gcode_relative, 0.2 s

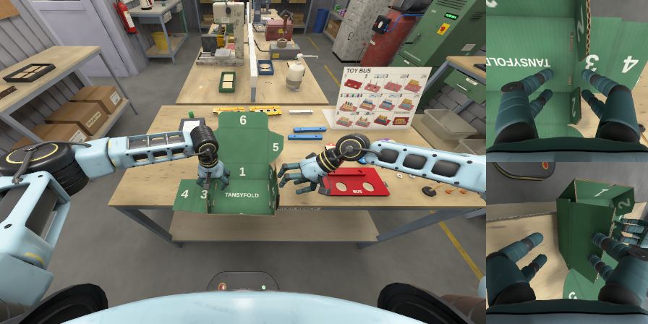R 411 -157 964, 0 55 -83, 1 83 55, 64, tips 19 -40 124, 19 40 123, -19 40 123, -19 -40 124. L 446 105 912, 0 0 -100, 1 100 0, 39, tips 18 28 131, 19 -27 131, -19 -31 131, -19 32 131. Base. Head 0 52. Camera 129 -1 1446, 62 0 -79, 0 -100 0

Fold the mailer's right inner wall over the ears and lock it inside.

T1 G91 G1 X0.0 Y0.0 Z0.0 A0.0 B0.0 C0.0 S64.2
T2 G91 G1 X4.7 Y0.5 Z4.9 A0.0 B0.0 C0.0 S40.0
